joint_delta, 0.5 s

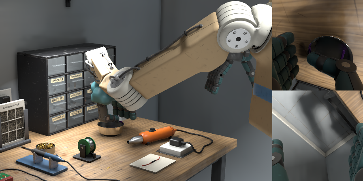R joints 68 -7 54 7 -115 -65, 644 2 170, 0 0 -100, 0 100 0, 156, tips 0 -96 181, 43 93 184, 14 93 184, -14 93 184, -43 93 184. L joints 30 47 67 59 -89 -54, 604 484 49, 24 -25 -94, -64 69 -35, 25, tips 0 -9 167, 43 -60 184, 14 -60 184, -14 -60 184, -43 -60 184. Torso joints 474. Camera -1039 670 556, 96 -16 -23, -16 -99 2

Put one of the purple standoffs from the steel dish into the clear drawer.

L499500500505503500501t500500500i500499500m500499500r500499500l500499500
